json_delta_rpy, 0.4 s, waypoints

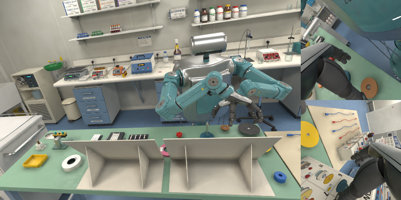R 591 -107 246, 46 -10 -88, 21 98 0, 96, tips 15 -12 123, 21 106 124, 4 106 125. L 326 -12 96, 3 -5 -100, 61 79 -2, 96, tips 15 12 123, 21 -106 124, 4 -106 125. Base. Camera 1118 -587 715, -88 16 -44, 24 96 -14

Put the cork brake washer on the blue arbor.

{"right": {"position": {"x": -0.8, "y": 0.6, "z": -8.0}, "rotation": {"roll": 0.1, "pitch": 0.4, "yaw": 0.1}, "thumb": {"thumb_x": -0.1, "thumb_y": 0.1, "thumb_z": 0.0}}, "left": {"position": {"x": 0.0, "y": 0.0, "z": -9.0}, "rotation": {"roll": 0.0, "pitch": 0.0, "yaw": 0.3}, "index": {"index_x": 0.0, "index_y": 0.1, "index_z": 0.0}}, "base": {"forward": -0.4, "left": -0.2, "turn_left": 0.0}}
